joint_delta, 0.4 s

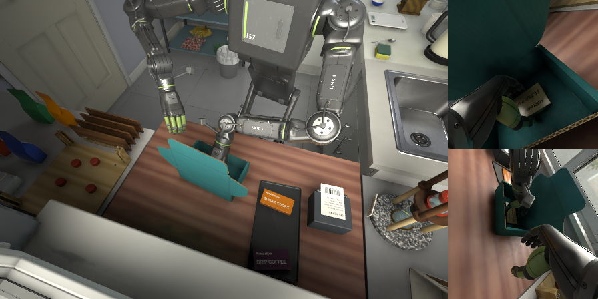R joints 59 68 -82 124 57 -42 3, 405 -195 133, 15 -9 -98, 53 84 1, 58, tips 15 10 125, 21 83 125, 4 83 125, -12 84 122, -28 86 110. L joints 57 17 -95 93 20 -76 92, 467 0 21, 0 -1 -100, -100 -4 0, 53, tips 15 -12 125, 21 -81 125, 4 -81 125, -12 -81 122, -27 -77 109. Torso joints 458. Base. Camera 782 245 770, -48 -29 -83, -50 86 -1

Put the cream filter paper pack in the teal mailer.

R500500500500500500500501t501500500i500500500m500500500r500500500l500500500 L500500500500500500500516t500510500i500490500m500490500r500491500l500489500 B500500500
